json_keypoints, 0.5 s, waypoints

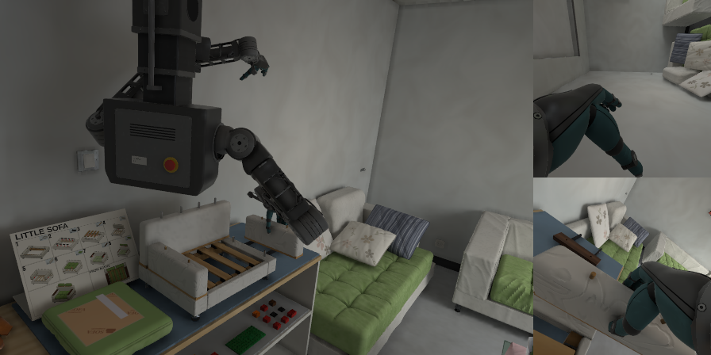R 395 -320 262, -1 0 -100, 89 -46 -1, 53, tips 15 13 124, 21 80 126, 4 80 125, -13 81 121. L 529 -138 911, 67 51 -54, -71 65 -27, 96, tips 15 12 123, 21 -106 124, 4 -106 125, -13 -107 122. Base. Camera -1032 -534 864, 95 18 -25, 21 -97 9
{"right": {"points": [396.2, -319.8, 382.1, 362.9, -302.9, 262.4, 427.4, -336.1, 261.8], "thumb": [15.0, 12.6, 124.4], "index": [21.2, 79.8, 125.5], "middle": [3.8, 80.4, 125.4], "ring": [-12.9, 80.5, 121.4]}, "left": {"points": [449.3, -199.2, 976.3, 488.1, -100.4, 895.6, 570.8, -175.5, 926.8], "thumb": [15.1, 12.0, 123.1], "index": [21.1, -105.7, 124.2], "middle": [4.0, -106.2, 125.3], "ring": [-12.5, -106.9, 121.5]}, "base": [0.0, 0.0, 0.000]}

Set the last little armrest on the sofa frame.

{"right": {"points": [452.9, -219.8, 368.5, 426.4, -206.8, 248.8, 477.3, -232.3, 248.2], "thumb": [15.4, 38.0, 120.0], "index": [20.7, 65.2, 123.5], "middle": [3.7, 72.3, 124.1], "ring": [-12.4, 77.4, 121.6]}, "left": {"points": [449.2, -199.5, 976.7, 488.1, -100.9, 895.9, 570.7, -175.9, 927.3]}, "base": [-0.2, 0.1, 0.000]}
